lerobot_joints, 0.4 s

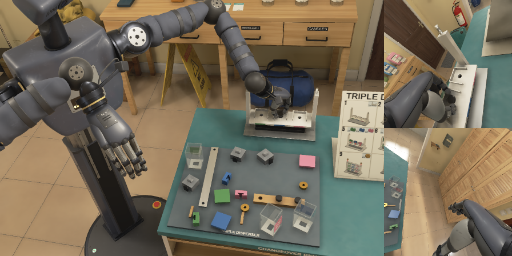R joints 112 30 -79 112 -101 98 -100, 484 -58 445, 0 0 -100, 100 0 0, 96, tips 15 -12 123, 21 106 124, 4 106 125, -13 107 122, -28 104 102. L joints 34 86 -64 101 40 -73 116, 394 599 81, 1 2 -100, -13 -99 -2, 15, tips 15 -26 123, 16 -66 125, 7 -45 63, -10 -42 56, -22 -41 51. Torso joints 834. Base. Camera 1115 -275 1123, -60 39 -70, 63 77 -12
{"right_j1.pos": 111.7, "right_j2.pos": 30.1, "right_j3.pos": -79.3, "right_j4.pos": 112.0, "right_j5.pos": -101.2, "right_j6.pos": 97.5, "right_j7.pos": -100.0, "right_grip.pos": 100, "right_thumb_x.pos": 14.9, "right_thumb_y.pos": -12.0, "right_thumb_z.pos": 123.1, "right_index_x.pos": 21.1, "right_index_y.pos": 105.6, "right_index_z.pos": 124.2, "right_middle_x.pos": 3.9, "right_middle_y.pos": 106.3, "right_middle_z.pos": 125.3, "right_ring_x.pos": -12.5, "right_ring_y.pos": 106.7, "right_ring_z.pos": 121.6, "right_little_x.pos": -28.2, "right_little_y.pos": 104.4, "right_little_z.pos": 102.2, "left_j1.pos": 33.9, "left_j2.pos": 86.0, "left_j3.pos": -64.1, "left_j4.pos": 101.2, "left_j5.pos": 40.1, "left_j6.pos": -73.1, "left_j7.pos": 115.7, "left_grip.pos": 15, "left_thumb_x.pos": 14.9, "left_thumb_y.pos": -25.9, "left_thumb_z.pos": 123.5, "left_index_x.pos": 15.6, "left_index_y.pos": -66.2, "left_index_z.pos": 125.3, "left_middle_x.pos": 6.8, "left_middle_y.pos": -44.8, "left_middle_z.pos": 63.2, "left_ring_x.pos": -10.0, "left_ring_y.pos": -41.9, "left_ring_z.pos": 56.4, "left_little_x.pos": -21.8, "left_little_y.pos": -41.2, "left_little_z.pos": 51.2, "t1.pos": 834.3, "forward.pos": 0.0, "left.pos": 0.0, "turn_left.pos": 0.0}

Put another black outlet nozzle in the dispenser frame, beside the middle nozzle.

{"right_j1.pos": 111.6, "right_j2.pos": 30.1, "right_j3.pos": -79.3, "right_j4.pos": 111.9, "right_j5.pos": -101.3, "right_j6.pos": 97.5, "right_j7.pos": -100.1, "right_grip.pos": 100, "right_thumb_x.pos": 14.9, "right_thumb_y.pos": -12.0, "right_thumb_z.pos": 123.1, "right_index_x.pos": 21.1, "right_index_y.pos": 105.6, "right_index_z.pos": 124.3, "right_middle_x.pos": 3.9, "right_middle_y.pos": 106.3, "right_middle_z.pos": 125.3, "right_ring_x.pos": -12.6, "right_ring_y.pos": 106.7, "right_ring_z.pos": 121.6, "right_little_x.pos": -28.2, "right_little_y.pos": 104.3, "right_little_z.pos": 102.2, "left_j1.pos": 38.0, "left_j2.pos": 76.5, "left_j3.pos": -61.3, "left_j4.pos": 99.3, "left_j5.pos": 37.8, "left_j6.pos": -83.0, "left_j7.pos": 114.2, "left_grip.pos": 18, "left_thumb_x.pos": 14.8, "left_thumb_y.pos": -22.0, "left_thumb_z.pos": 124.6, "left_index_x.pos": 14.6, "left_index_y.pos": -71.6, "left_index_z.pos": 125.3, "left_middle_x.pos": 5.8, "left_middle_y.pos": -43.5, "left_middle_z.pos": 73.3, "left_ring_x.pos": -9.9, "left_ring_y.pos": -40.6, "left_ring_z.pos": 64.5, "left_little_x.pos": -21.0, "left_little_y.pos": -39.1, "left_little_z.pos": 58.2, "t1.pos": 834.3, "forward.pos": 0.0, "left.pos": 0.0, "turn_left.pos": 0.0}
